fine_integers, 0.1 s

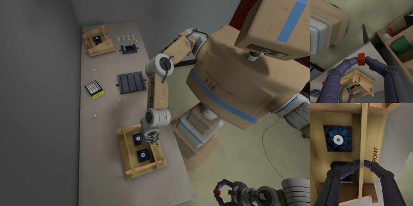R 465 -80 67, -2 1 -100, -93 37 2, 2, tips 0 -9 145, 0 10 146. L 399 280 161, 12 -22 -97, 88 48 0, 10, tips 0 14 145, 0 -13 146. Base. Camera 613 84 841, -37 -37 -85, -76 65 4
46528,-8012,6672,17631,-25931,-286,224,0,-899,14490,0,985,14577,39901,27993,16149,14929,25099,-1959,1019,0,1393,14543,0,-1286,14634,0,0,0

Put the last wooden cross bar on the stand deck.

46475,-8078,6277,17627,-25926,-276,0,0,1101,13406,0,-2099,12759,39880,27986,16162,14928,25099,-1961,0,0,86,13947,0,813,13636,-12,11,4
